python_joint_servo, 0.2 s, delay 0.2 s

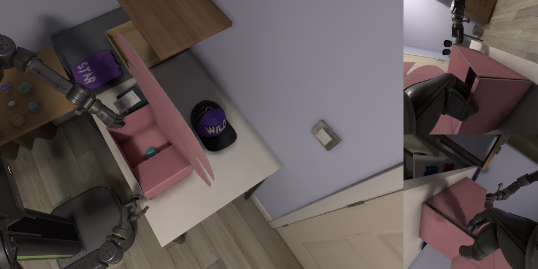R joints -26 16 11 118 97 -43 -159, 428 -216 133, 98 4 -17, -3 100 7, 33, tips 12 16 104, 20 62 106, 5 62 105, -8 34 55, -18 33 50. L joints 88 57 -115 115 61 -20 -26, 499 141 155, 53 1 -85, -2 100 0, 7, tips 11 -29 104, 17 -48 105, 3 -48 105, -8 -36 47, -18 -35 43. Torso joints 775. Base. Camera 532 -481 1169, 22 35 -91, 85 -52 0
right.servo_j([-0.454, 0.280, 0.196, 2.055, 1.694, -0.745, -2.781])
right.gripper.move(0.033)
right.move_thumb(0.012, 0.016, 0.104)
right.move_index(0.020, 0.062, 0.106)
right.move_middle(0.005, 0.062, 0.105)
right.move_ring(-0.008, 0.034, 0.055)
right.move_little(-0.018, 0.033, 0.050)
left.servo_j([1.531, 0.992, -2.007, 2.002, 1.063, -0.345, -0.459])
left.gripper.move(0.007)
left.move_thumb(0.011, -0.029, 0.104)
left.move_index(0.017, -0.048, 0.105)
left.move_middle(0.003, -0.048, 0.105)
left.move_ring(-0.008, -0.036, 0.047)
left.move_little(-0.018, -0.035, 0.043)
torso.move(0.775)
base.move(0.000, 0.000, 0.000)

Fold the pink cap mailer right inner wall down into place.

right.servo_j([-0.439, 0.283, 0.191, 2.045, 1.693, -0.746, -2.775])
right.move_little(-0.017, 0.033, 0.050)
left.servo_j([1.530, 0.993, -2.005, 2.003, 1.060, -0.347, -0.456])
left.gripper.move(0.000)
left.move_thumb(0.017, -0.061, 0.087)
left.move_index(0.017, -0.030, 0.097)
left.move_middle(0.004, -0.035, 0.098)
left.move_ring(-0.008, -0.035, 0.047)
left.move_little(-0.018, -0.034, 0.044)
